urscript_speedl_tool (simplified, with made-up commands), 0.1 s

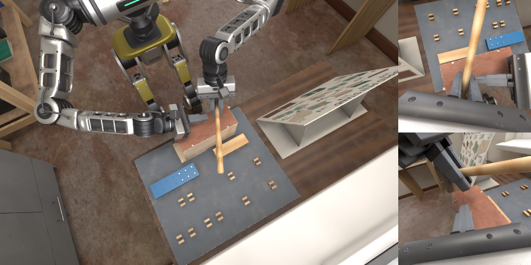R -22 659 297, 88 39 28, 31 -1 -95, 0. L 22 616 298, 4 92 -40, -100 4 -2, 13. Base. Camera 806, -6 94 34, 100 6 0

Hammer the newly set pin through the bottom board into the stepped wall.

right: speedl(in_tool([0.000, 0.000, 0.000, 0.00, 0.00, 0.00]), a=5)
right: rq_move(255)
left: speedl(in_tool([0.131, 0.011, -0.317, 0.00, 0.00, 0.00]), a=5)
left: rq_move(255)
set_base([0.000, 0.000, 0.00])
